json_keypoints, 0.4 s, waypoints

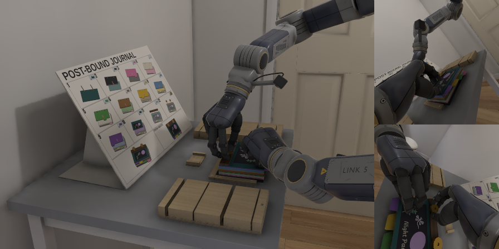R 443 40 54, 0 0 -100, 45 89 0, 15, tips 12 29 124, 26 58 126, 6 59 125, -10 43 56, -22 42 51. L 367 49 55, 39 -60 -70, -39 58 -72, 10, tips 15 -35 124, 23 -61 125, 6 -60 125, -10 -40 66, -21 -39 60. Base. Camera 280 813 414, 30 -89 -34, -95 -31 -3
{"right": {"points": [443.9, 40.0, 174.3, 435.5, 24.0, 54.3, 451.3, 55.4, 54.2], "thumb": [11.9, 28.7, 124.1], "index": [25.9, 58.3, 125.5], "middle": [5.7, 59.4, 125.5], "ring": [-10.4, 42.7, 56.1], "little": [-21.9, 41.8, 51.0]}, "left": {"points": [319.8, 121.0, 138.8, 360.8, 57.7, 44.2, 372.5, 40.1, 65.9], "thumb": [15.5, -35.2, 123.9], "index": [23.4, -60.7, 125.5], "middle": [6.3, -60.4, 125.1], "ring": [-9.8, -40.1, 66.3], "little": [-21.2, -39.3, 59.6]}, "base": [0.0, 0.0, 0.000]}

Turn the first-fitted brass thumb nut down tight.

{"right": {"points": [444.2, 40.3, 171.6, 437.1, 32.1, 51.6, 450.5, 47.4, 51.5], "thumb": [22.8, 54.2, 115.6], "index": [21.9, 46.2, 121.3], "middle": [5.4, 46.2, 119.4], "ring": [-10.8, 43.1, 56.1], "little": [-21.4, 41.4, 50.7]}, "left": {"points": [322.0, 120.9, 130.8, 358.1, 66.2, 26.6, 379.7, 34.0, 65.4], "thumb": [12.5, -10.3, 126.0], "index": [23.7, -60.4, 126.0], "middle": [6.3, -60.8, 125.7], "ring": [-9.9, -40.2, 65.6], "little": [-20.8, -39.0, 60.3]}}
